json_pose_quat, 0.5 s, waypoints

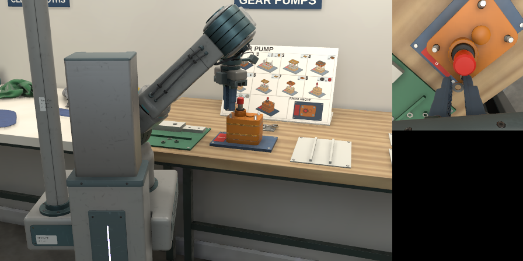R 327 -290 122, 0 1 -100, -82 -57 -1, 15. Camera -1068 -212 492, 95 2 -31, 2 -100 -1
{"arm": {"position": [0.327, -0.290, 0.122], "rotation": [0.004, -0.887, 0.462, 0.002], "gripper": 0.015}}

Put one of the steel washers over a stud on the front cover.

{"arm": {"position": [0.324, -0.299, 0.116], "rotation": [-0.002, -0.877, 0.480, 0.001], "gripper": 0.000}}
